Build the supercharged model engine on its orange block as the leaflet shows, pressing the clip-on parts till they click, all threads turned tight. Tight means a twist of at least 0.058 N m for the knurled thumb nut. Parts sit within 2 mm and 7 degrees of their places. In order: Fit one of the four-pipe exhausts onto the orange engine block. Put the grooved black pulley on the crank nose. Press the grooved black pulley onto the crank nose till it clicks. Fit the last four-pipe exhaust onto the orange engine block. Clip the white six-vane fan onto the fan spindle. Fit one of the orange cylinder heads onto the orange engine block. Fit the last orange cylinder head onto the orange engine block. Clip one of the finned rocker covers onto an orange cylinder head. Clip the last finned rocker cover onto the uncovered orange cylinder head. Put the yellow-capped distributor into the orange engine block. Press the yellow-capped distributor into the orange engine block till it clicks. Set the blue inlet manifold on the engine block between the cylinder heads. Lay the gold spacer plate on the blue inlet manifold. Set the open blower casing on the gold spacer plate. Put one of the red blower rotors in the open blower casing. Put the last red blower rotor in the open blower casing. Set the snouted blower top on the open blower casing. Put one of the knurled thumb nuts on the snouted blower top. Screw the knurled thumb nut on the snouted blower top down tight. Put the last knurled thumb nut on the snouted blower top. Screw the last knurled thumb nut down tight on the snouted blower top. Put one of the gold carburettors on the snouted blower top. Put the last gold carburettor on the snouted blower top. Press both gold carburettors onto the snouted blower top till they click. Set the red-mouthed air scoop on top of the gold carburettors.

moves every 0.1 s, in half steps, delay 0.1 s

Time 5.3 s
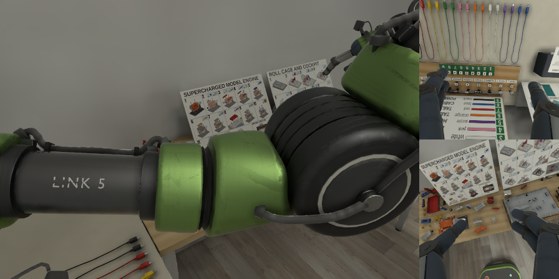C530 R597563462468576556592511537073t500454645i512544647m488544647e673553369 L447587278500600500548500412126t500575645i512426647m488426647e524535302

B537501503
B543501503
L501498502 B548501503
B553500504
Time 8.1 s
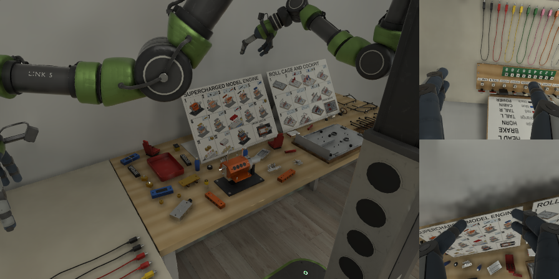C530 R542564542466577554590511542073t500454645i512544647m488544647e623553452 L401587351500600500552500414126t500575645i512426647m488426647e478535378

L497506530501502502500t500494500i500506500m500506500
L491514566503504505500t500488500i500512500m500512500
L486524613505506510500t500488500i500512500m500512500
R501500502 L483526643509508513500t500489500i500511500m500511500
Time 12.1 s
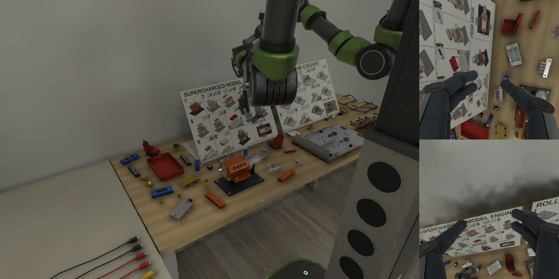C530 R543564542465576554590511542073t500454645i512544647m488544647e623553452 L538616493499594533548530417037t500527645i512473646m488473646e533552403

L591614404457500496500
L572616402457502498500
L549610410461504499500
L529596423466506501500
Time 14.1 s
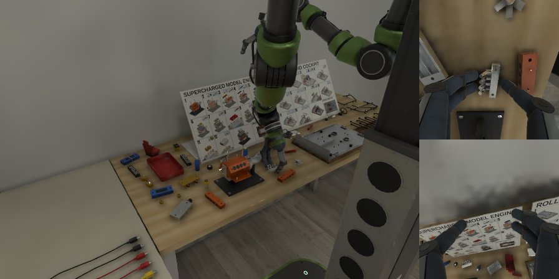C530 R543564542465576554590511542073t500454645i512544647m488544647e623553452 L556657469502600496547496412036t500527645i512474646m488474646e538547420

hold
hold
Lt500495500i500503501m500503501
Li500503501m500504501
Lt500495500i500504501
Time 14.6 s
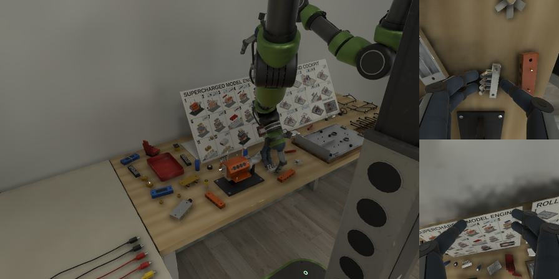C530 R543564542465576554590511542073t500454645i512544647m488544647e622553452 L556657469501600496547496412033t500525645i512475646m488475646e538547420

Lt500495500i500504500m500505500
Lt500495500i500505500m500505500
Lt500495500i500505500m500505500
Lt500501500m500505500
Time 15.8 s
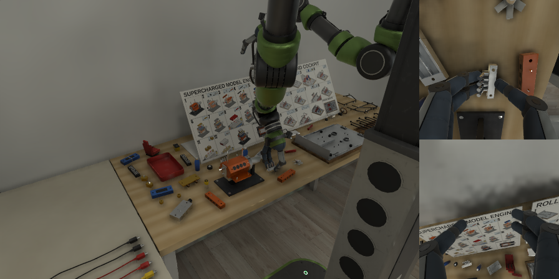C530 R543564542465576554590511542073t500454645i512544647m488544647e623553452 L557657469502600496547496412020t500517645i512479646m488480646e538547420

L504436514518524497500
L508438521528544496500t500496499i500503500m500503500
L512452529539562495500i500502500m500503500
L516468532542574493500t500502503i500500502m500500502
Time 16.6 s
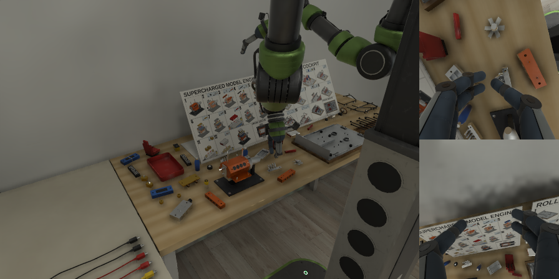C530 R543564542465576554590511542073t500454645i512544647m488544647e622553452 L559646475510598519506518402007t500511646i512486647m488487647e538552405

L500498500502502501500t500495500i500505500m500506500
Li500506500m500506500
Lt500498500i500505500m500505500
L504496495500506500500t500507500i500497500m500496500
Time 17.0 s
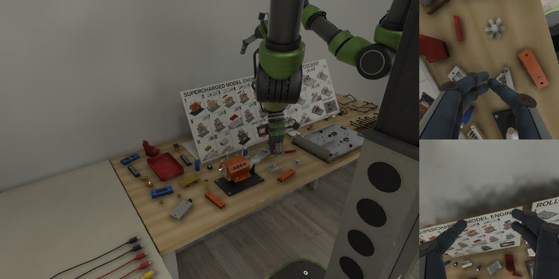C530 R543564542465576554590511542073t500454645i512544647m488544647e622553452 L559646476510598520504519402000t500506646i512492647m488494647e538552405

L517484484503528503500t500515500i500487500m500486500
L531470472505554506500t500522500i500479500m500478500
L535462458505574510500t500526500i500474500m500475500
L531464453502582515500t500525500i500474500m500474500
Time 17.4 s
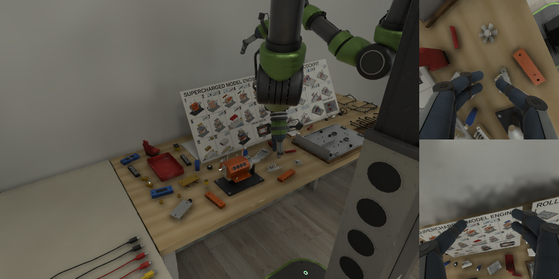C530 R543564542465577554590511542073t500454645i512544647m488544647e622553452 L562643474512597519488521403028t500523646i512479647m488479647e538552403

L516474453500584521500m500482499
L498488458498584529500t500509499
L481500465498582535500
L469512472498578537500
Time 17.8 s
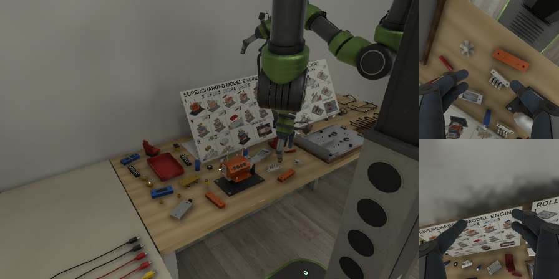C530 R543564542465576554590511542073t500454645i512544647m488544647e623553452 L564639467508598515445517418069t500544646i512457647m488458647e538553398

L465532485498566535500
L468546497500550529500
L478540504501532519500
hold
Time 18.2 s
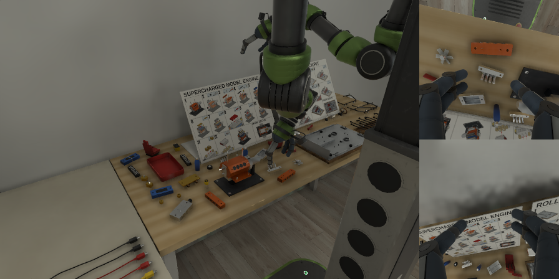C530 R543564542465576554590511542073t500454645i512544647m488544647e622553452 L559644465496599514419505442071t500545645i512457647m488457646e539553397

hold
hold
hold
hold
hold
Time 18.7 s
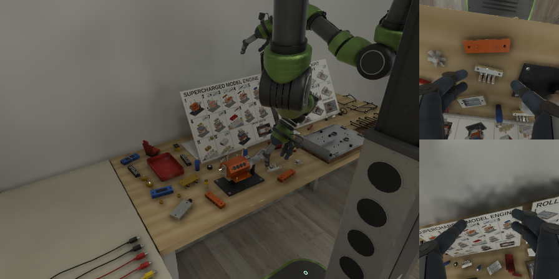C530 R543564542465576554590511542073t500454645i512544647m488544647e622553452 L558646465494599514416502446071t500545645i512457647m488457646e540553398

hold
L501498496
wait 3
L499504498
L497522503
L495542509
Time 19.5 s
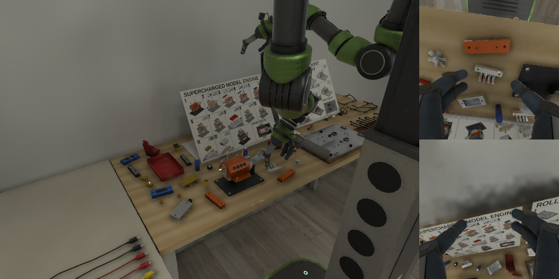C530 R543564542465576554590511542073t500454645i512544647m488544647e622553452 L558646465494599514416502446071t500545645i512457647m488457646e540553398

L494552513
L495552511
L495542509
L496532505
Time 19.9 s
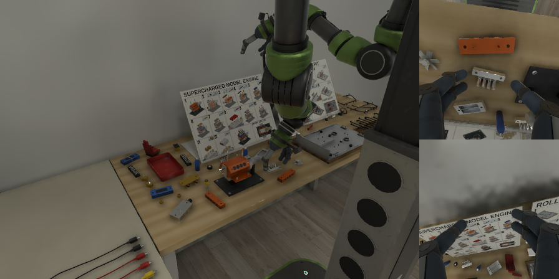C530 R543564542465576554590511542073t500454645i512544647m488544647e622553452 L557653467494599514416502446071t500545645i512457647m488457646e542552403

hold
hold
hold
hold
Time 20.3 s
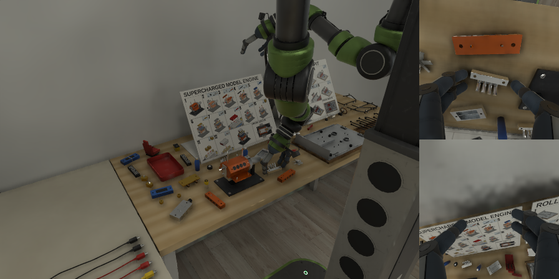C530 R543564542465576554590511542073t500454645i512544647m488544647e622553452 L557657468494599514416503446071t500545645i512457647m488457646e544551406

hold
Lt500495500i500504500m500504500
Li500505500m500505500
Lt500495500m500505500
Lt500495500i500505500m500505500
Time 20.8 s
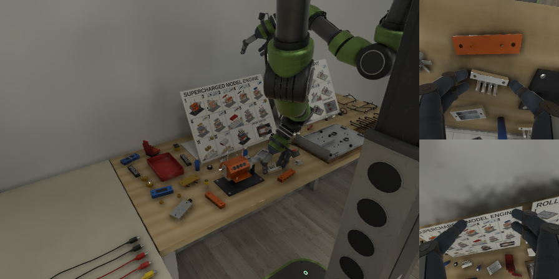C530 R543564542465576554590511542073t500454645i512544647m488544647e622553452 L557657468494599514416503446066t500542645i512458646m488460646e544551406

Lt500495500i500505500m500505500
Lt500495500i500505500
Li500505500
Li500505500
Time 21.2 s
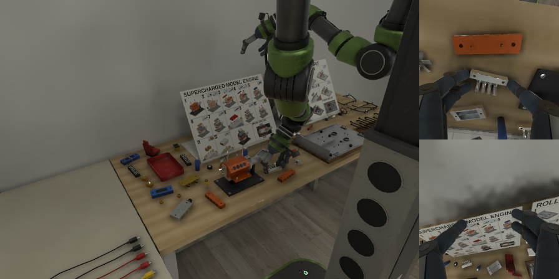C530 R543564542465576554590511542073t500454645i512544647m488544647e622553452 L557657468494599514416503445059t500538645i512460646m488465646e544551407

hold
Lt500500501i500500501
Lt500492499i500506500m500506499
Lt500484497i500513499m500512498
L499500496t500479495i500517497m500515497
L500484492t500486497i500514498m500509498
L503464488502498501500t500488498i500513499m500508499
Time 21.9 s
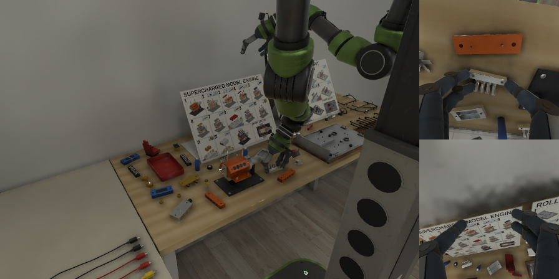C530 R543564542465576554590511542073t500454645i512544647m488544647e622553452 L557657468494599514416503445051t500534645i512461646m488470646e544551406

L511432491507498498500t500492499i500510499m500505499
L513404491512492493500t500494500i500508500m500503500
L504382495520478487500t500496500i500507500m500502500
L489372495528462483500t500496500i500506500m500501500
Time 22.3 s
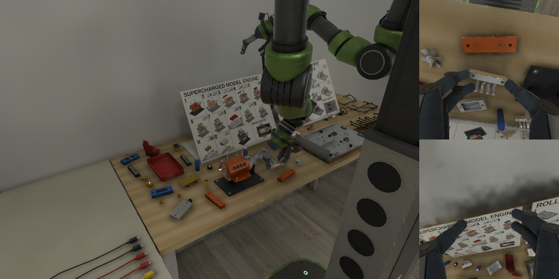C530 R543564542465576554590511542073t500454645i512544647m488544647e623553452 L558649467495598517417505444052t500534645i512461647m488470646e541553399

L466376494531442480500t500497499m500501500
L450386494533426479500i500505499
L436402490531416480500t500497500m500500501
L429416486528412481500i500506499m500501500
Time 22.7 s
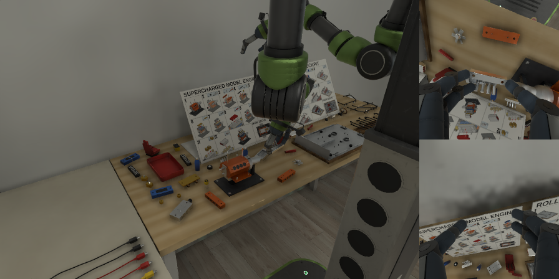C530 R543564542465576554590511542073t500454645i512544647m488544647e622553452 L555630467498595530434522428053t500535645i512461647m488470646e534554385

L427428481526408483500t500496500
L426436474522408481500
L426444468520406483500i500505500
L428450460517406484500i500504500
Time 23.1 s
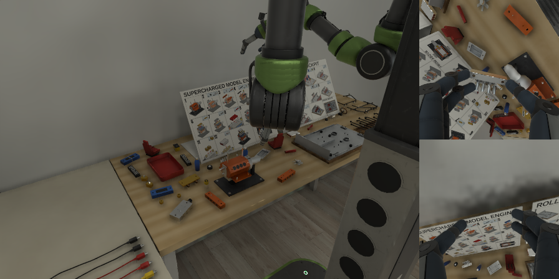C530 R543564542465576554590511542073t500454645i512544647m488544647e622553452 L544618465490591541477538411053t500536646i512461647m488470646e531553374

L432456455515406484500t500497500
L437462450513406483500m500499500
L443466446509406482500
L450472444508406481500
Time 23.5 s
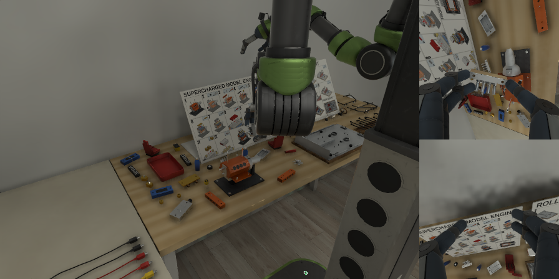C530 R543564542465576554590511542073t500454645i512544647m488544647e622553452 L532611459478588541526546415053t500536646i512461647m488470646e532552365

L457476440504406480500m500501500
L464480439502406480500t500496499i500505499
L472486438500406479500
L481492438498408479500
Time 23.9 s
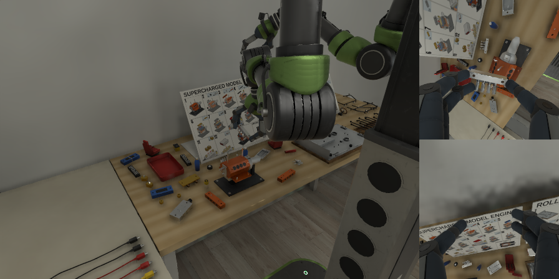C530 R543564542465576554590511542073t500454645i512544647m488544647e622553452 L525607450469590530568543440053t500536646i512461647m488470646e536550358

L489500438497408476500
L496506443495408474500
L505514447494408471500
L512524453490410470500
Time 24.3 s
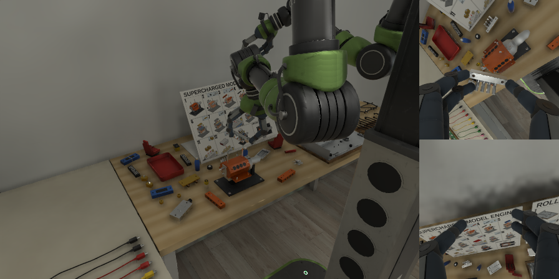C530 R543564542465576554590511542073t500454645i512544647m488544647e622553452 L522607440470595513593532481053t500535645i512461646m488470646e541547352

L516536461489412468500
L519552470489412466500
L520578483487414465500
L518602497487418465500
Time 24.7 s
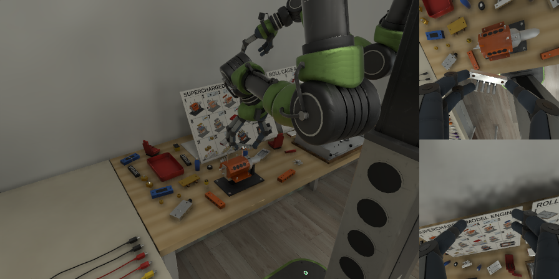C530 R543564542465576554590511542073t500454645i512544647m488544647e622553452 L524612434484599496595516525053t500535645i512461646m488470646e547546351

L507618512490432470500
L498620520492450479500
L491606524495472488500
L489584522497486495500
